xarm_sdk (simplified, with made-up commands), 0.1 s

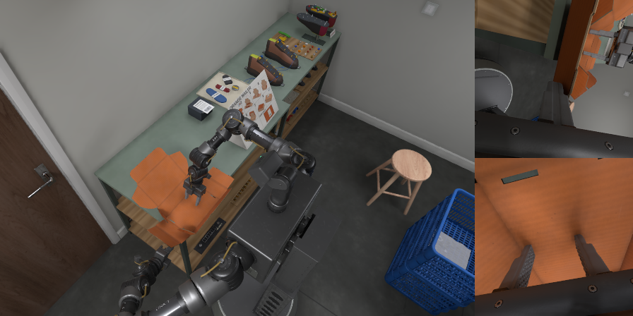R 489 -29 17, -1 31 -95, -100 -4 0, 58. L 384 238 68, 17 -81 -56, 1 -57 82, 0. Base. Camera -87 520 1443, 31 -52 -80, -81 -58 6
right.set_servo_cartesian([489.3, -29.1, 17.1, -179.8, 17.9, -87.7])
right.set_gripper_position(448)
left.set_servo_cartesian([384.1, 238.2, 68.3, 124.2, -4.9, 8.6])
left.set_gripper_position(0)
base.move(0.0, 0.0, 0.0)

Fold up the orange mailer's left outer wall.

right.set_servo_cartesian([489.3, -29.9, 5.0, -179.4, 17.8, -87.6])
left.set_servo_cartesian([393.3, 189.4, 82.2, 124.0, -4.7, 8.6])
left.set_gripper_position(4)
